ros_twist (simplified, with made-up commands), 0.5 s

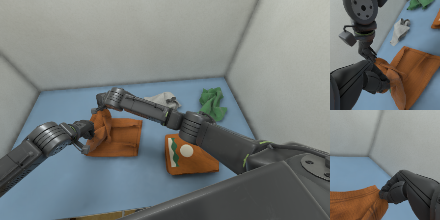R 592 145 950, 6 36 -93, 95 27 16, 0, tips 11 36 104, 17 39 104, 2 43 107, -11 38 102, -24 40 92. L 450 189 963, 3 15 -99, -88 47 5, 0, tips 11 -36 105, 16 -46 106, 3 -39 104, -11 -39 103, -23 -40 92. Base. Head -17 54. Camera 124 -19 1498, 55 -17 -81, -29 -96 0

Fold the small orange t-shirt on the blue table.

right_twist: {linear: {x: -0.021, y: -0.077, z: -0.022}, angular: {x: 0.18, y: 0.01, z: -0.07}}
right_gripper: {position: 0.000}
right_thumb: {thumb_x: 0.000, thumb_y: 0.000, thumb_z: 0.000}
right_index: {index_x: 0.000, index_y: 0.000, index_z: 0.000}
right_middle: {middle_x: 0.000, middle_y: 0.000, middle_z: 0.000}
right_ring: {ring_x: 0.000, ring_y: 0.000, ring_z: 0.000}
right_little: {little_x: 0.000, little_y: 0.000, little_z: 0.000}
left_twist: {linear: {x: -0.019, y: -0.080, z: -0.026}, angular: {x: 0.18, y: -0.03, z: 0.02}}
left_gripper: {position: 0.000}
left_thumb: {thumb_x: 0.000, thumb_y: 0.000, thumb_z: 0.000}
left_index: {index_x: 0.000, index_y: 0.000, index_z: 0.000}
left_middle: {middle_x: 0.000, middle_y: 0.000, middle_z: 0.000}
left_ring: {ring_x: 0.000, ring_y: 0.000, ring_z: 0.000}
left_little: {little_x: 0.000, little_y: 0.000, little_z: 0.000}
cmd_vel: {linear: {x: 0.000, y: 0.000}, angular: {z: 0.000}}
head: {pan: 0.00, tilt: 0.00}
